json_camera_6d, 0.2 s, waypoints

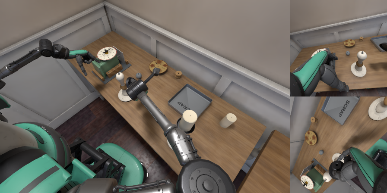R -52 -67 688, -46 -47 76, 52 55 65, 19, tips 16 24 124, 17 70 125, 6 45 63, -10 43 56, -22 42 51. L -301 -169 758, 42 65 63, -51 74 -43, 67, tips 15 10 123, 15 -99 126, 6 -43 74, -10 -40 66, -21 -39 60. Base. Camera 794, -8 -53 -84
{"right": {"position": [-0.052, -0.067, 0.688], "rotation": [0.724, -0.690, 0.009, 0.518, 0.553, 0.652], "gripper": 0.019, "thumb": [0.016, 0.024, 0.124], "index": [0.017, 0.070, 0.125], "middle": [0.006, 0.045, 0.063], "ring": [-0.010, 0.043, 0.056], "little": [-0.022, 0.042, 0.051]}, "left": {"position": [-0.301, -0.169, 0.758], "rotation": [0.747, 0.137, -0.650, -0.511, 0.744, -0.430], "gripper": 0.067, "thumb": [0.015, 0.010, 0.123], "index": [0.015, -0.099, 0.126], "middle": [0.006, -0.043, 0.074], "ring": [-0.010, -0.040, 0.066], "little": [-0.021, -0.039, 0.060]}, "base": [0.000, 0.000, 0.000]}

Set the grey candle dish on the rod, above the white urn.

{"right": {"position": [-0.111, -0.078, 0.665], "rotation": [0.812, -0.563, 0.157, 0.239, 0.565, 0.790], "gripper": 0.004, "thumb": [0.019, 0.048, 0.117], "index": [0.019, 0.045, 0.117], "middle": [0.006, 0.045, 0.062], "ring": [-0.010, 0.043, 0.056], "little": [-0.022, 0.042, 0.051]}, "left": {"position": [-0.297, -0.180, 0.744], "rotation": [0.732, 0.159, -0.662, -0.532, 0.741, -0.410], "gripper": 0.067, "thumb": [0.015, 0.011, 0.124], "index": [0.015, -0.104, 0.124], "middle": [0.006, -0.044, 0.075], "ring": [-0.010, -0.040, 0.065], "little": [-0.022, -0.040, 0.060]}, "base": [0.000, 0.000, 0.000]}
